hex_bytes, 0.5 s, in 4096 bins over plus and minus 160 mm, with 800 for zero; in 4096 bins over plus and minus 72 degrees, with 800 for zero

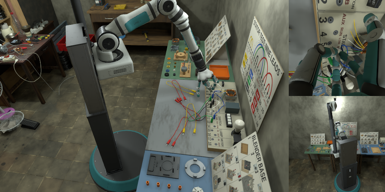R 382 939 1117, 40 87 -29, 40 -45 -80, 8, tips 0 -10 143, 88 -29 145, 9 7 144, -10 10 145, -89 -29 146. Base. Camera 1017, -5 66 75, 100 7 0

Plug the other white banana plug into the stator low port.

8007AA86183C7817D7FFF8008387D48008008007DA7DC7E48177DA7CF800800800800800800
